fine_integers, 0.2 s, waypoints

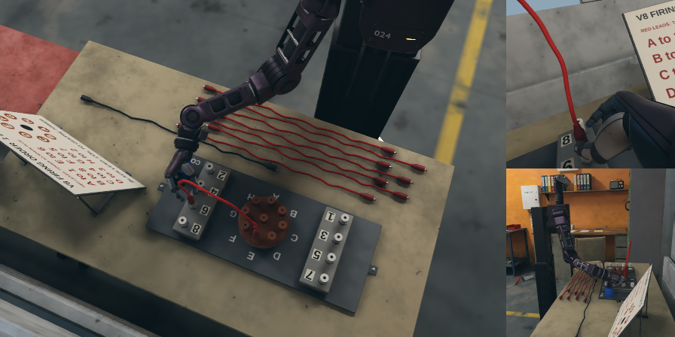R 484 -425 97, 64 54 -55, 69 -72 9, 14, tips 14 21 104, 13 58 106, 5 37 57, -8 35 51, -18 34 46. Base. Camera 854 -160 1178, -40 -10 -91, -22 98 -1
48390,-42507,9654,-23442,-10039,-13115,1437,1396,2061,10434,1295,5791,10572,548,3723,5728,-807,3510,5050,-1845,3383,4552,0,0,0

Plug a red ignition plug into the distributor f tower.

46876,-43624,11190,-23659,-10297,-12899,1315,1277,2085,10441,1281,5719,10583,548,3637,6105,-806,3441,5353,-1797,3370,4834,2,6,1
